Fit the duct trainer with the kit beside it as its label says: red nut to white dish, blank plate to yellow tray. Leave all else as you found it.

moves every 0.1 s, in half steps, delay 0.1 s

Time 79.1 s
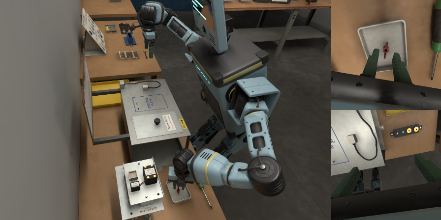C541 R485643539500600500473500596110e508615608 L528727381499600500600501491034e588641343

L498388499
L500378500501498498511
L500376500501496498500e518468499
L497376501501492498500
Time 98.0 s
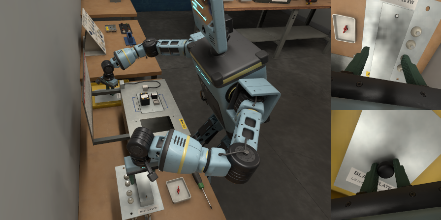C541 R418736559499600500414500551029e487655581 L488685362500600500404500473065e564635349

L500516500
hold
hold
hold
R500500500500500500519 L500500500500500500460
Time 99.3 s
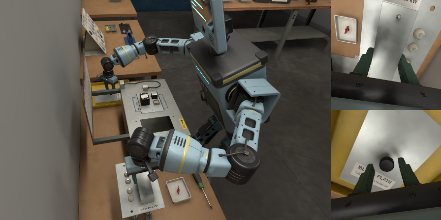C541 R418729558499600500413500549048e488652584 L489680362501600500403501474048e564634348

R551462499501450498500 L525378507499522502500e513460500
R567482498501432498497 L525380507498530504500e511460501
R574496497498422499500 L527384508501538503500
R579504497498416499496 L528386511501544503500e515436509
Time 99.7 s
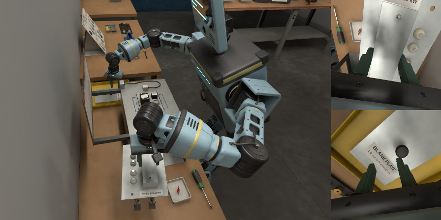C541 R431721558499600500400499502042e495644597 L495652364501600501400501497048e567623349

R581506496498416499500 L529388513501544503500e521426512
R581504496500416500497 L528390520498544504500e517434515
R579500495500414500500 L522402534500544504500e508448515
R582508499499414497497 L516432551501544503500e495464515
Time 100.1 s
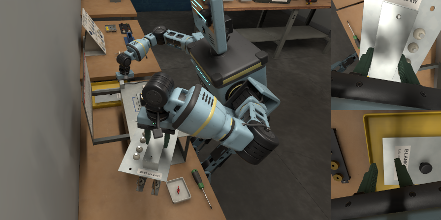C541 R449722557499600500419499441035e504644607 L502631368501600500405501530048e569610352

R579504497499416497500 L509450570499546502500e491472515
R580504498501416498496 L504468586499544502500e483478517
R580504498500416500500 L501482602501544503500e475480519
R579506497498416499500 L497494611502544501500e467482524
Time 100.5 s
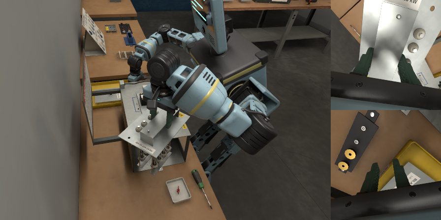C541 R467724557499600500471500404028e512643614 L503625386500600500421500561048e565605356

R575504495498420499500 L497498616500544500500e460480530
R563502496500432500496 L495498615500544500500e454482534
R547502500500450500500 L495498615500544500500e451480539
R529502500499472497500 L496498613502544501500e451480543
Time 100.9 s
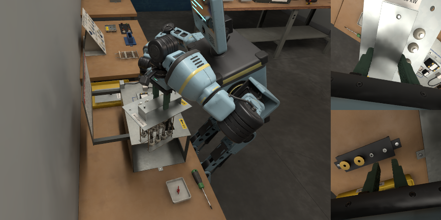C541 R479724556499600500518500402024e517643618 L503625408501600500442501582048e558602361

R513502501499490497500 L496498613502544501500e449482549
R502500501500498500500 L498498598502538501500e453484549
L497498573501528503500e467488538
L498496541500516500500e479492526
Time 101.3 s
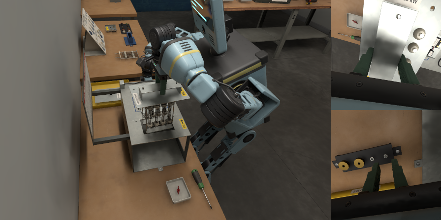C541 R481725556499600500526500403024e518643619 L502627432500600500472500596048e545597373

L500494515500506500500e493496510
Le500500500
hold
L502492501
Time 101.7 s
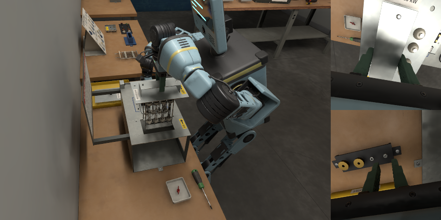C541 R481724556499600500526500403024e518643619 L502627434500600499475501597048e544597374

L502492501502500501500
hold
R502502501 L500494500
R503502504
hold
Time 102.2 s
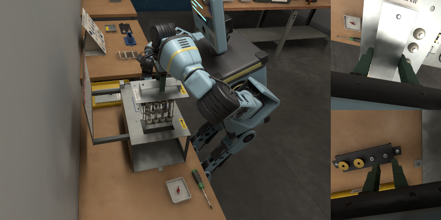C541 R482725556499600500526500403024e518643619 L502627434500600499475500597048e544597374

hold
hold
L501506503
L501518503500500500500
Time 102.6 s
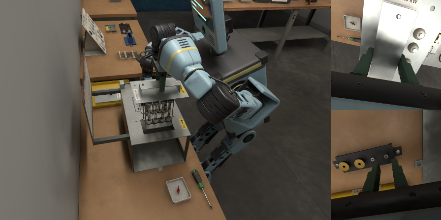C541 R482725556499600500526500403024e519643619 L502627434500600499475500597048e544598374

L502528501
L502534501e500512491
L502544501e501516487
L502554501500500500500e497522488
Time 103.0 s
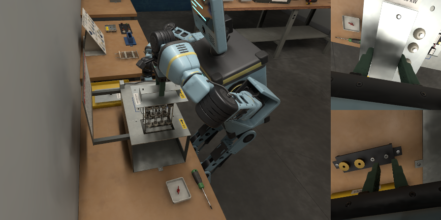C541 R482725556499600500526500403024e519643619 L502635435500600499475501597048e543601372

L502568501e493532486
L502574501e493534486
R500500500 L503578499e492536488
L503576499e493532490
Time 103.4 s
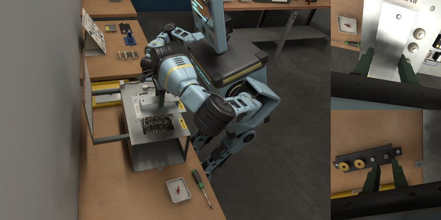C541 R482725556500600500526500403024e519643619 L502652435499600499475501597048e542609369

L502576501e491538491
L502574501e491540491
L504562502e494530493
L502546501e495522497
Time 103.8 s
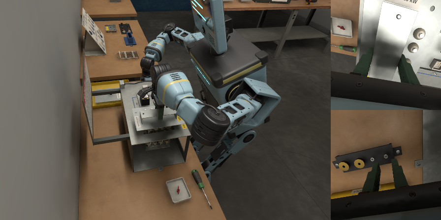C541 R482725556499600500526500403024e519643619 L502670434499600499474501597048e540617367

L502522501e495512502
Le499502502
hold
hold
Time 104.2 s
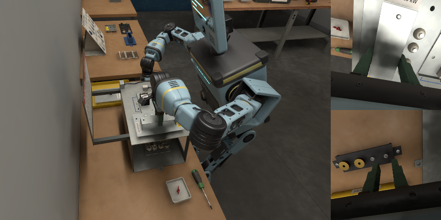C541 R481724556499600500526500403024e518643619 L502675434500600498475501597048e539618367

hold
hold
L498508499504502502500
L496520498505502503500
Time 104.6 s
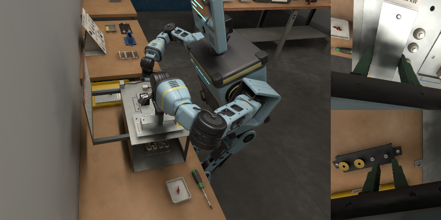C541 R482725556499600500526500403024e519643619 L502675434500600499475501597048e539619367

L498520499
L500514500
L500504500
hold
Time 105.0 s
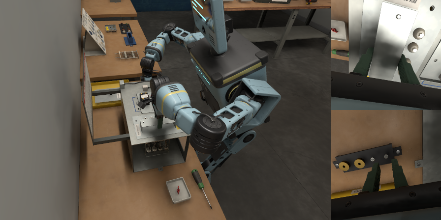C541 R482725556499600500526500403024e519643619 L502679434499600500475500597048e539621366

hold
L500494500
hold
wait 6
L500494500502500501516
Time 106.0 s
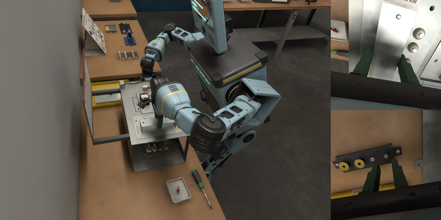C541 R482725556499600500526500403024e519643619 L502679434499600500475500597048e539621366

L500500500500500500500
hold
hold
hold
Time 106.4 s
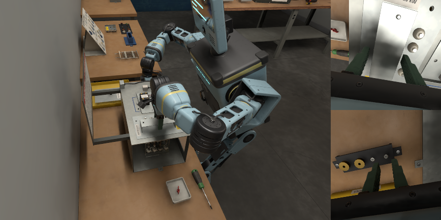C541 R482725556499600500526500403024e519643619 L502679434499600500475500597064e539621366

L502490501
L500472500
L502448492
L507428481503500499500
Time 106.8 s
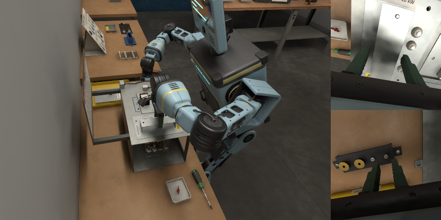C541 R482725556499600500526500403024e519643619 L502675434499600500475500597064e539620366

L519426460
L531442433500500500500e564480457
L542460409e583494446
L550476393e599514438
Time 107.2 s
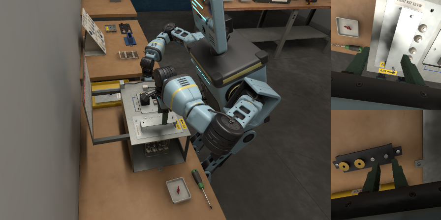C541 R482725556499600500526500403024e518643619 L508660420499600501475499597064e554615357

R501510498 L556486385e608524442
R498524499500500500497 L557486383
R498538499501500498497 L554486384
R498548499 L553488386
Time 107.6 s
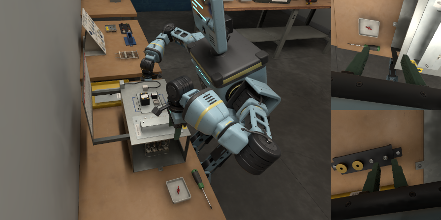C541 R482728556500600500526500403021e518644618 L519657398499600501475498597064e572620348

R498546499 L544490406
R499534502 L532492431
R499518502 L519496460
R500506500
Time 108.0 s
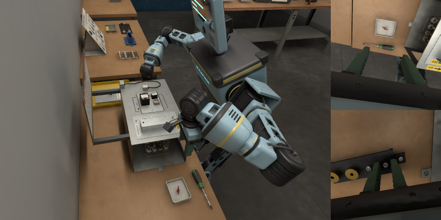C541 R481737556500600500526500403021e514647616 L527655379499600501475498597064e592627343

L499500497
hold
R500500500
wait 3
R498500499
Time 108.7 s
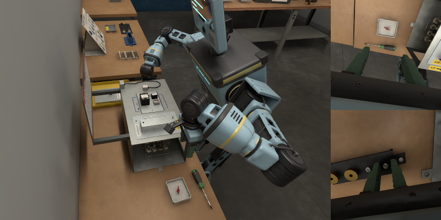C541 R481737556500600500526500403021e514647616 L527655379499600501475499597064e592627343

hold
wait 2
R502500501
hold
R502500501
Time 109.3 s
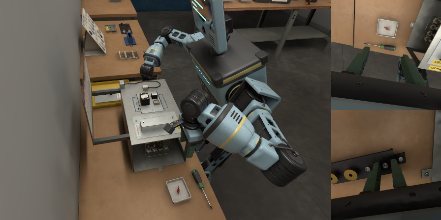C541 R481737556500600500526500403021e514647616 L527655379499600501475499597064e592627343

R502500501499500502479
hold
hold
hold
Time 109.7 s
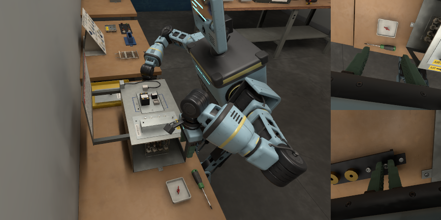C541 R481737556499600500526500403010e515647616 L527655379499600501475499597064e592627343

R500496500
R500480500
R498460499
R498440499
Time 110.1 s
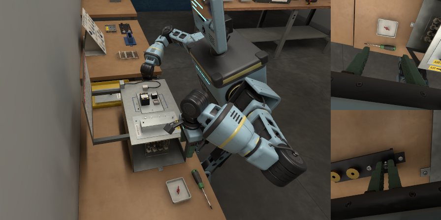C541 R481733556499600500526500403010e516646617 L527655379499600501475499597064e592627343

R500420500501496498500
R501396498501490498500
R499378497500484500500
R500370496500476500500
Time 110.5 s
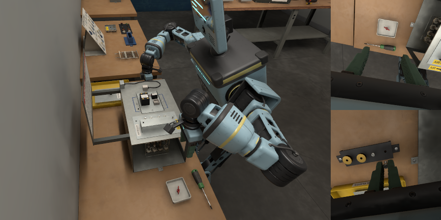C541 R481711556499600500532500405010e521641620 L527655379499600501475499597064e592627343

R501368494499468497500
R501368494501464498500
R502372492500462500500e487468494
R506384478500460500500e477466487
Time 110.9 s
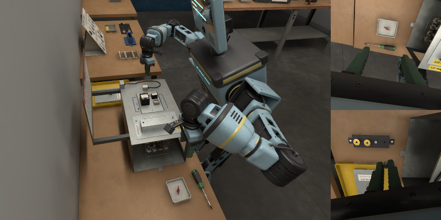C541 R482686555499600500552500415010e522637621 L527655379499600501475499597064e592627343

R510400465501460498500e464468477
R518422447501460498500e455468468
R525442428500460500500e445464457
R534468408500460500500e436460444
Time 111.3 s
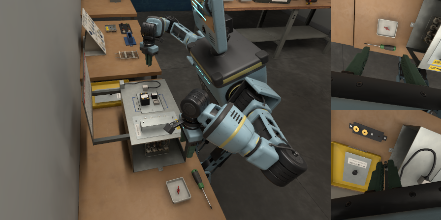C541 R486664543499600500578501437010e512628614 L527655379499600501475499597064e592627343

R542486391498462499500
R546498382498462499500
R548504377498462499500
R548504377498462499500e428470380
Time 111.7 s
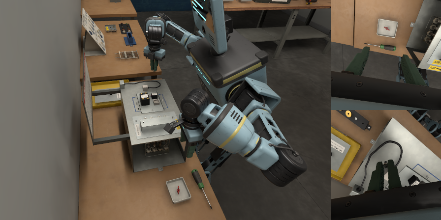C541 R496663519499600500593501463010e495620594 L527655379499600501475499597064e592627343

R548504377498460499500e439468370
R547504374498460499500e449474364
R547506374498462499500e461482356
R547506376498462499500e475488354
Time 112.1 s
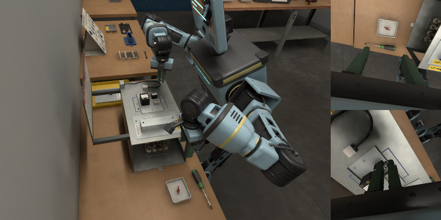C541 R507664492500600501600500492010e483614565 L527655379499600501475499597064e592627343

R547504376498462499500e488494355
R547504376497462501500e502494358
R545512380497462501500e510504370
R535530401498470499500e511518395
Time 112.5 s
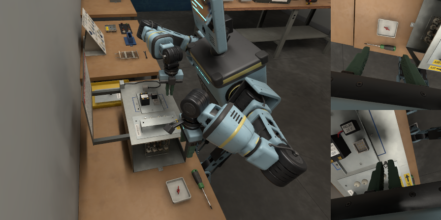C541 R517665465499600501598500521010e483613534 L527655379499600501475499597064e592627343

R524550430498478499500e509528425
R511556461497488501500e503530460
R504554486e497532483
R499530497e496516498
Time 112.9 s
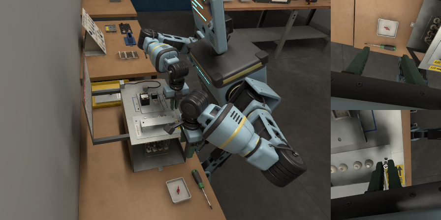C541 R521676455499600500595501532010e484619523 L527655379499600501475499597064e592627343

Re500502500
hold
hold
hold
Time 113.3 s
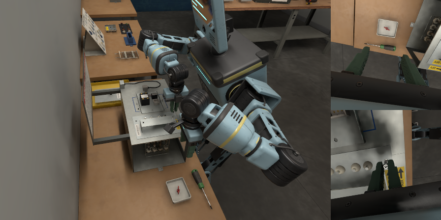C541 R521677455499600500595501531010e484619523 L527655379499600501475499597064e592627343

hold
R500502500
R501506498
R501510494501500498500
R501510494
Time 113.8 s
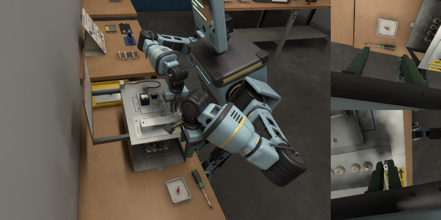C541 R521678455499600500595501531010e484620523 L527655379499600501475499597064e592627343

R500510496
R501510498
R501512498
R500512500
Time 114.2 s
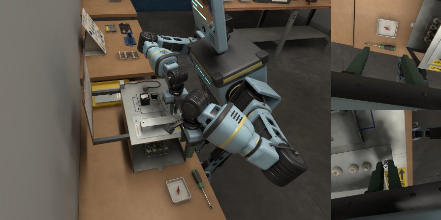C541 R521680454500600500595500531010e484622521 L527655379499600501475499597064e592627343

R500510500
R500510500
R500512500
R500514500
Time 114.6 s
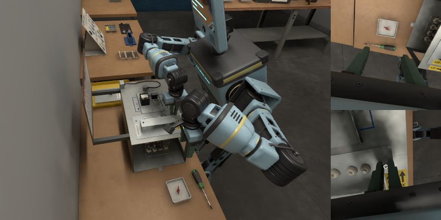C541 R521682454500600500595500531010e484623521 L527655379499600501475499597064e592627343

R500500500
hold
hold
hold
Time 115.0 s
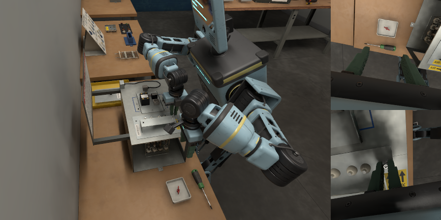C541 R521682454500600500595500531010e484623521 L527655379499600501475499597064e592627343

hold
hold
hold
R500502500
hold
R500504500
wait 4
R498502499
hold
R499502502
R501504503
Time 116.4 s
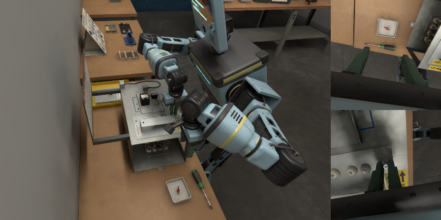C541 R521682454500600500595500531010e484623521 L527655379499600501475499597064e592627343

hold
R504502502
R504502500
R503504499
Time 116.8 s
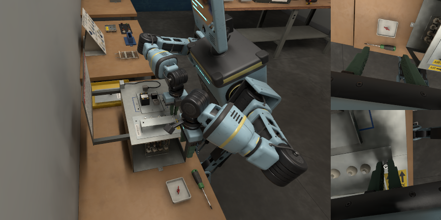C541 R521682454500600500595500531010e484623521 L527655379499600501475499597064e592627343

hold
hold
R500502500
R500504500
R500504500
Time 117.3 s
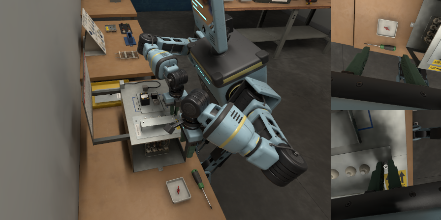C541 R521683454500600500595500531010e484623521 L527655379499600501475499597064e592627343

hold
R500504500
hold
R500504500
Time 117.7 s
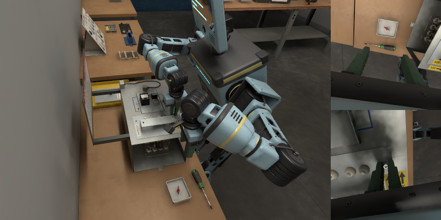C541 R521684454500600500595500531010e484624521 L527655379499600501475499597064e592627343

hold
R500504500
R500504500
hold
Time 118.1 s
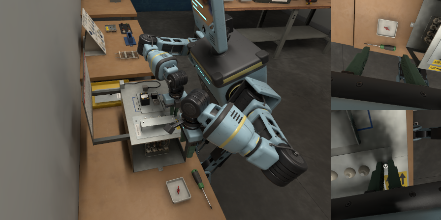C541 R521684454500600500595500531010e484624521 L527655379499600501475499597064e592627343

R500504500
R500506500
hold
hold
R500504500
hold
R500500500
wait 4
R500500500500532500500
R497500501500568500500
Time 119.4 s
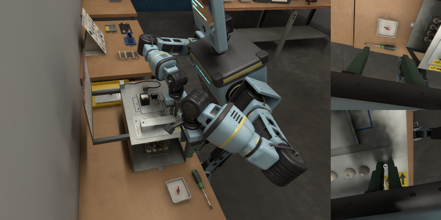C541 R521684454500600500596500528010e484624521 L527655379499600501475499597064e592627343

R497500501500594500500e504482502
R497500501502610501500
R499500502502618501500
R500500500502620501500e504484497
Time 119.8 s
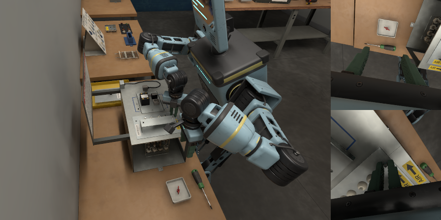C541 R521684454500600500590500456010e484621522 L527655379499600501475499597064e592626343

R500500500502618501500
R500500500502618501500e509474495
R500500500502618501500
R500500500502618501500
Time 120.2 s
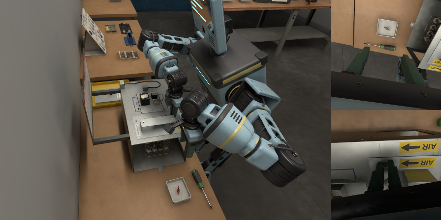C541 R521684454500600500522500403010e485616521 L527655379499600501475499597064e592626343

R501500498502620501500e508476497
R501500498502620501500
R501500498500618500500e511474496
R499500497500618500500
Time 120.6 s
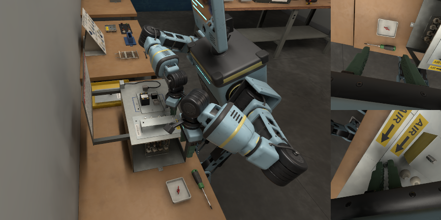C541 R521685454500600500438500422010e487611521 L527655379499600501475499597064e592627343

R499500497500618500500e512470499
R499500497500618500500
R499500497500618500500e517470492
R497500496500620500500
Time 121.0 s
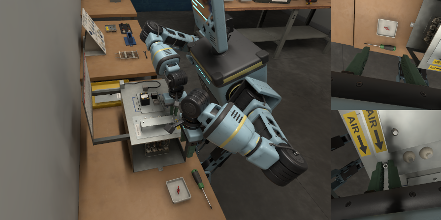C541 R521685454500600500401500488010e489607520 L527655379499600501475499597064e592627343

R497500496502620501500e519468493
R497500496502620501500
R495500496499618502500e526460492
R495500497499618502500
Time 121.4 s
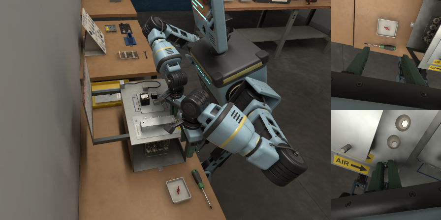C541 R521685454501600500437500578010e494598519 L527655379499600501475499597064e592627343

R495500497501618503500e531458490
R495498497501616503500
R495498497501604503500e519478493
R494498499501580503510
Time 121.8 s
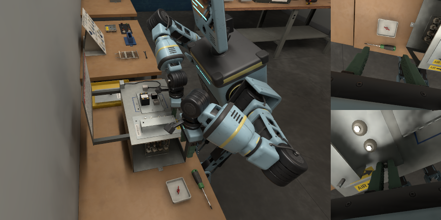C541 R522685454500600500518500598010e500591517 L528655379499600501475499597064e592627343

R494498499500526500500
R498498499500470500500
R500500500500424500500
R500500500500394500500
